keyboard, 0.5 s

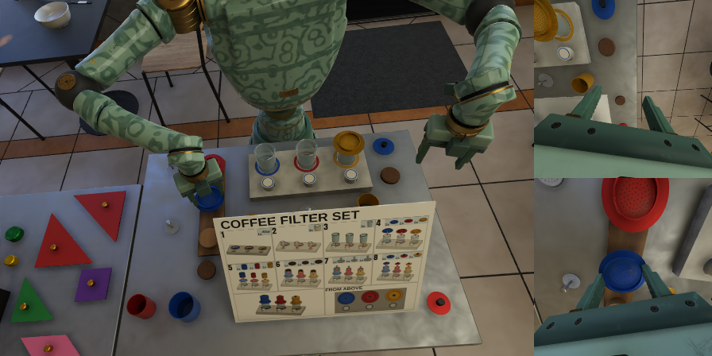R -232 780 425, 0 100 0, 91 0 41, 65. L 328 641 414, 0 100 1, 97 1 -24, 72. Base. Camera 838, -8 85 52, 100 9 0

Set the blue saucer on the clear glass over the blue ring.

R> d52 r64 w28 x8
